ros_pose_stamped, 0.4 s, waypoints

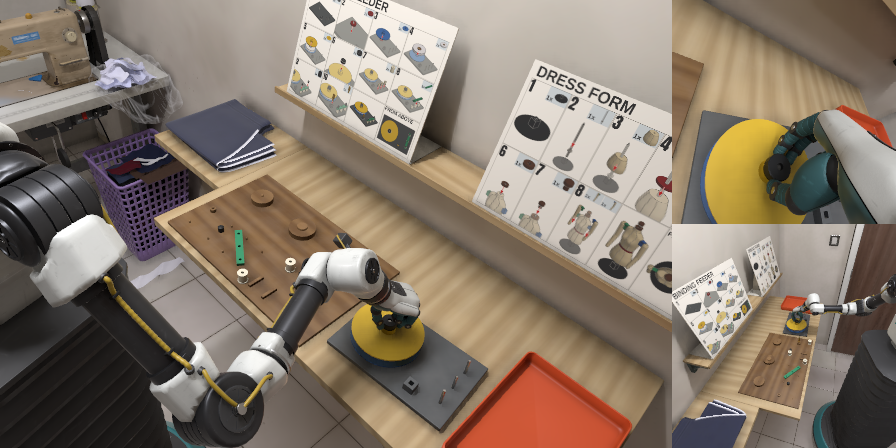R 425 -501 74, 0 1 -100, 78 -62 0, 24, tips 15 27 124, 24 67 125, 6 65 125, -10 43 56, -22 42 51. Base. Camera -245 -697 919, 67 34 -66, 51 -86 8
pose: {position: {x: 0.4253, y: -0.5013, z: 0.0739}, orientation: {x: -0.901, y: -0.434, z: 0.000, w: 0.003}}
gripper: {position: 0.0241}
thumb: {thumb_x: 0.0149, thumb_y: 0.0273, thumb_z: 0.1243}
index: {index_x: 0.0238, index_y: 0.0675, index_z: 0.1253}
middle: {middle_x: 0.0062, middle_y: 0.0654, middle_z: 0.1251}
ring: {ring_x: -0.0099, ring_y: 0.0426, ring_z: 0.0561}
little: {little_x: -0.0218, little_y: 0.0418, little_z: 0.0510}
base: {forward: 0.0000, left: 0.0000, turn_left: 0.000}

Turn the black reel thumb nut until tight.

pose: {position: {x: 0.4274, y: -0.4992, z: 0.0736}, orientation: {x: -1.000, y: 0.024, z: 0.002, w: 0.000}}
gripper: {position: 0.0091}
thumb: {thumb_x: 0.0169, thumb_y: 0.0365, thumb_z: 0.1214}
index: {index_x: 0.0227, index_y: 0.0625, index_z: 0.1242}
middle: {middle_x: 0.0062, middle_y: 0.0610, middle_z: 0.1235}
ring: {ring_x: -0.0102, ring_y: 0.0421, ring_z: 0.0564}
little: {little_x: -0.0212, little_y: 0.0411, little_z: 0.0512}
base: {forward: 0.0000, left: -0.0001, turn_left: 0.000}
